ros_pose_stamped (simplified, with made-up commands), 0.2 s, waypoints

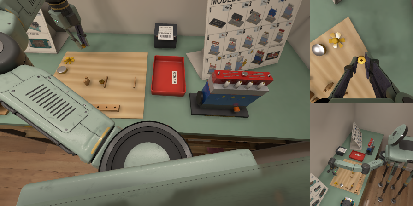R 802 262 73, 1 1 -100, 77 -64 0, 20. Base. Head -8 61. Camera 221 -9 449, 48 -7 -88, -15 -99 0
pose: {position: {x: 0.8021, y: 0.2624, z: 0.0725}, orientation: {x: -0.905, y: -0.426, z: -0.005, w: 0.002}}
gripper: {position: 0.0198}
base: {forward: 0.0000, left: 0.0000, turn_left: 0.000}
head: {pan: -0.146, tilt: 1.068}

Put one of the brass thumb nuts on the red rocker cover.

pose: {position: {x: 0.7874, y: 0.2170, z: 0.0895}, orientation: {x: -0.903, y: -0.429, z: -0.002, w: 0.000}}
gripper: {position: 0.0003}
base: {forward: -0.0001, left: 0.0001, turn_left: 0.000}
